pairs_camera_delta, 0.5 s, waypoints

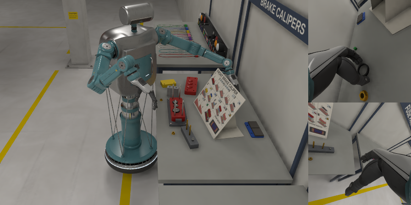R -42 2 1426, -1 85 53, 82 31 -48, 96, tips 15 -12 123, 21 106 124, 4 106 125. L 584 -77 2138, -1 85 53, -49 -46 74, 54, tips 15 -11 124, 24 -80 125, 7 -81 125. Base. Camera 1074, 1 -85 -53

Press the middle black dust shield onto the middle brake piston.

R: position x=+0 y=+0 z=+0 thumb thumb_x=+0 thumb_y=+0 thumb_z=+0 | L: position x=-1 y=+1 z=+1 rotation rx=+0.2 ry=+0.0 rz=+0.2 grip=-15 thumb thumb_x=+0 thumb_y=-7 thumb_z=+0 index index_x=+0 index_y=+9 index_z=+0 middle middle_x=+0 middle_y=+8 middle_z=+0
